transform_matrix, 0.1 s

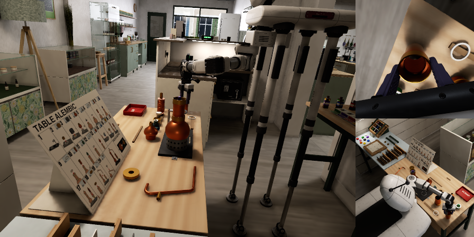R 586 -36 86, 1 0 -100, -63 78 0, 57. Base. Camera 566 1442 511, 4 -94 -35, -100 -6 6
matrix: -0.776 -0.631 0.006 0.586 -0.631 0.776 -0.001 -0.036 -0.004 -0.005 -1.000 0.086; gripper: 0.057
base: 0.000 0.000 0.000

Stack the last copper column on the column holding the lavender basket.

matrix: -0.776 -0.631 0.007 0.586 -0.631 0.776 0.001 -0.031 -0.006 -0.004 -1.000 0.125; gripper: 0.050
